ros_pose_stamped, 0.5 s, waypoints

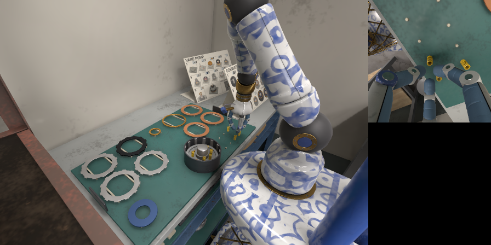R 311 -202 76, 0 0 -100, 54 -84 0, 15, tips 0 -15 146, 13 7 147, -13 8 147. Base. Camera 40 482 562, 55 -63 -54, -76 -65 -1
pose: {position: {x: 0.3109, y: -0.2016, z: 0.0765}, orientation: {x: -0.960, y: -0.279, z: -0.002, w: 0.001}}
gripper: {position: 0.0147}
thumb: {thumb_x: 0.0000, thumb_y: -0.0153, thumb_z: 0.1462}
index: {index_x: 0.0135, index_y: 0.0073, index_z: 0.1465}
middle: {middle_x: -0.0132, middle_y: 0.0079, middle_z: 0.1468}
base: {forward: 0.0000, left: 0.0000, turn_left: 0.000}

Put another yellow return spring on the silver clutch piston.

pose: {position: {x: 0.3126, y: -0.1984, z: 0.0410}, orientation: {x: -0.960, y: -0.278, z: -0.003, w: 0.000}}
gripper: {position: 0.0145}
thumb: {thumb_x: 0.0000, thumb_y: -0.0145, thumb_z: 0.1462}
index: {index_x: 0.0136, index_y: 0.0073, index_z: 0.1465}
middle: {middle_x: -0.0130, middle_y: 0.0076, middle_z: 0.1467}
base: {forward: -0.0001, left: 0.0000, turn_left: 0.000}
